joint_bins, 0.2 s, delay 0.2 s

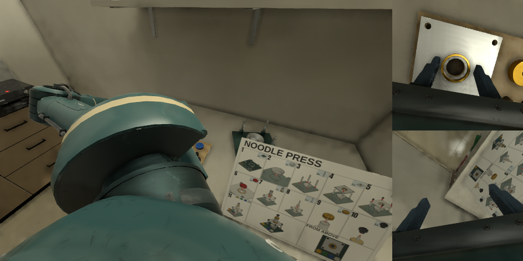R joints 132 27 -115 104 -55 79 -115, 407 -91 361, 0 0 -100, 0 100 0, 110. L joints 94 128 -127 73 -73 38 -21, 49 752 48, 26 22 -94, 67 -74 1, 63. Torso joints 474. Base. Head 66 42. Camera 63 77 589, 30 69 -66, 92 -40 0

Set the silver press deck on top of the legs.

128 128 128 128 128 128 128 255 128 128 128 128 128 128 128 101 128 128 128 128 128 128
